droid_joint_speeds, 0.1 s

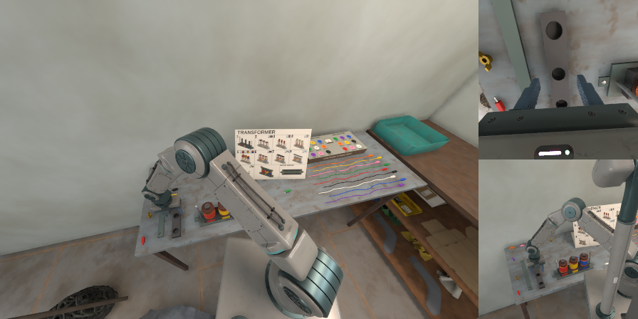R joints -53 54 18 93 -26 37 67, 284 506 61, 0 0 -100, 32 -95 0, 60. Torso joints 602. Base. Head 6 49. Camera 1 158 811, 66 7 -75, 10 -99 0

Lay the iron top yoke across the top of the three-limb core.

[-0.07, 0.24, -0.09, -0.10, -0.04, -0.15, 0.03, 0.45, 0.001, 0.000, 0.000, 0.00, 0.00, 0.00]
